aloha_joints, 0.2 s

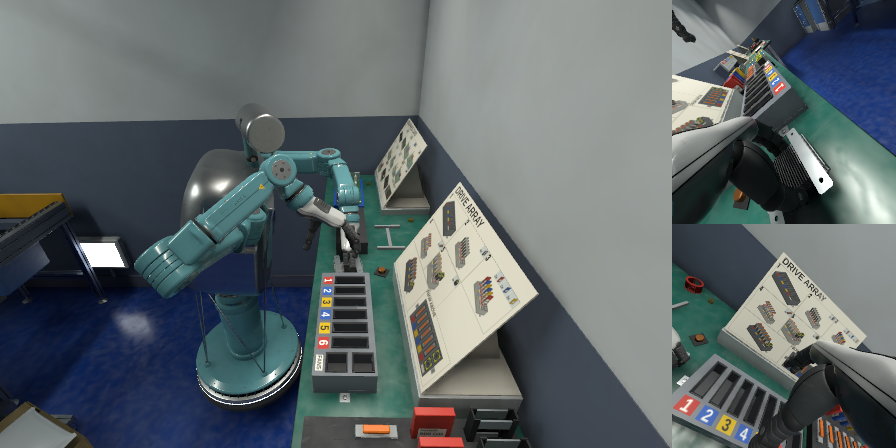R joints 85 119 -21 134 106 -89 47, 339 -419 241, 0 0 -100, 94 -35 0, 96, tips 15 -12 123, 21 106 124, 4 106 125. L joints 108 -8 -94 84 93 -49 -3, 420 -210 18, 0 0 -100, 7 100 0, 56, tips 15 -11 124, 24 -82 126, 6 -83 125. Torso joints 134. Base. Camera 255 -1069 701, 13 85 -52, 99 -17 -3
[1.887, -0.133, -1.635, 1.473, 1.616, -0.858, -0.054, 0.58, 0.015, -0.011, 0.124, 0.024, -0.082, 0.126, 0.006, -0.083, 0.125, 1.477, 2.069, -0.374, 2.340, 1.848, -1.547, 0.813, 1.00, 0.015, -0.012, 0.123, 0.021, 0.106, 0.124, 0.004, 0.106, 0.125, 0.134, 0.000, 0.000, 0.000]

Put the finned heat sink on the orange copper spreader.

[1.887, -0.132, -1.635, 1.473, 1.616, -0.858, -0.054, 0.39, 0.017, -0.040, 0.119, 0.023, -0.070, 0.125, 0.006, -0.068, 0.122, 1.477, 2.069, -0.375, 2.340, 1.848, -1.547, 0.813, 1.00, 0.015, -0.012, 0.123, 0.021, 0.106, 0.124, 0.004, 0.106, 0.125, 0.134, 0.000, 0.000, 0.000]
